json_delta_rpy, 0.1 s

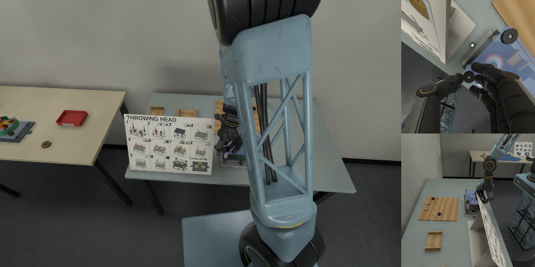R 493 9 973, 0 1 -100, 46 -89 -1, 22, tips 0 -22 175, 30 14 176, 0 24 178, -30 14 176. Base. Camera 15 194 1713, 61 -8 -79, -12 -99 0

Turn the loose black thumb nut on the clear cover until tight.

{"arm": {"rotation": {"roll": -0.4, "pitch": 0.1, "yaw": -11.4}, "grip": 0.05}}
